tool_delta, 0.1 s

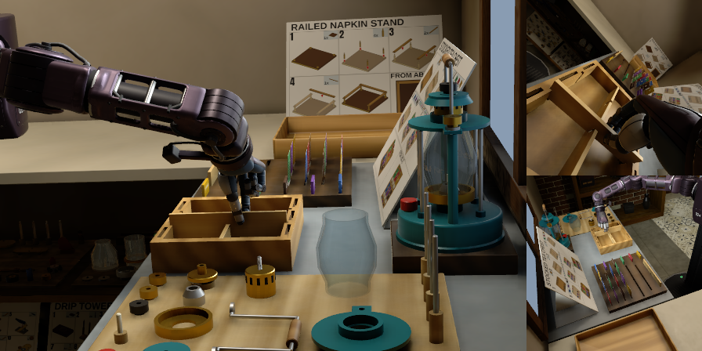R -58 380 1290, 9 100 4, 14 -5 99, 2, tips 13 31 104, 20 45 105, 5 46 105, -8 36 47, -18 35 43. Base. Camera 1263, -1 24 97, 100 6 0

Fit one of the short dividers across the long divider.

R500499501500500500498t500508498i499496498m500496498r500500500l500500500 B500500500
